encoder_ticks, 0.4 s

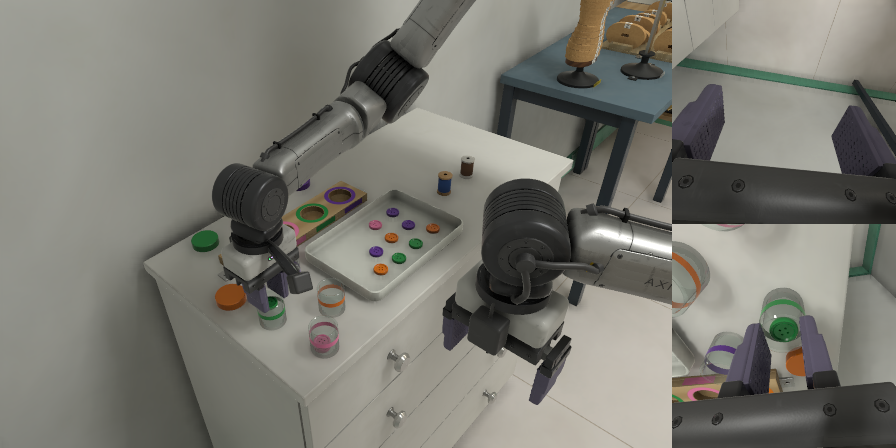R joints 19 26 -19 76 30 -89 98, 504 -352 61, 0 -1 -100, 100 4 0, 28. L joints 36 8 -60 88 34 -100 60, 448 -16 141, 0 0 -100, 0 100 0, 94. Torso joints 521. Base. Camera 823 136 618, -55 -57 -61, -69 72 -5
2270,2347,1837,2916,2388,1036,3160,28,2452,2135,1367,3053,2440,909,2731,94,521,0,0,2048

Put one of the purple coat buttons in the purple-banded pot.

2251,2356,1843,2953,2391,1021,3171,32,2452,2135,1367,3054,2440,909,2732,94,521,0,0,2048
